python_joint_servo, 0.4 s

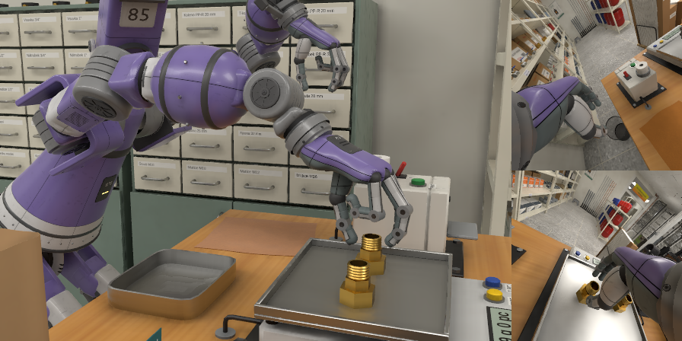R joints -30 143 40 45 116 -37 17, 749 -426 108, 18 -4 -98, 95 -24 19, 41, tips 15 19 124, 24 75 125, 6 76 125, -10 40 66. L joints 151 15 -78 76 79 -98 60, 573 -3 276, 0 0 -100, -100 0 0, 42, tips 15 -18 124, 24 -75 125, 7 -75 125, -10 -40 66. Torso joints 334. Camera 842 -1110 333, -34 92 -20, 94 34 0
right.servo_j([-0.525, 2.497, 0.694, 0.784, 2.021, -0.654, 0.298])
right.gripper.move(0.041)
right.move_thumb(0.015, 0.019, 0.124)
right.move_index(0.024, 0.075, 0.125)
right.move_middle(0.006, 0.076, 0.125)
right.move_ring(-0.010, 0.040, 0.066)
left.servo_j([2.631, 0.257, -1.354, 1.323, 1.379, -1.703, 1.039])
left.gripper.move(0.042)
left.move_thumb(0.015, -0.018, 0.124)
left.move_index(0.024, -0.075, 0.125)
left.move_middle(0.007, -0.075, 0.125)
left.move_ring(-0.010, -0.040, 0.066)
torso.move(0.334)

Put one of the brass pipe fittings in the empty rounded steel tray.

right.servo_j([-0.539, 2.486, 0.693, 0.809, 1.993, -0.623, 0.328])
right.gripper.move(0.039)
right.move_thumb(0.015, 0.021, 0.124)
right.move_index(0.024, 0.073, 0.125)
right.move_middle(0.006, 0.074, 0.125)
left.servo_j([2.633, 0.255, -1.353, 1.320, 1.380, -1.704, 1.037])
left.move_middle(0.006, -0.075, 0.125)
left.move_ring(-0.011, -0.040, 0.066)
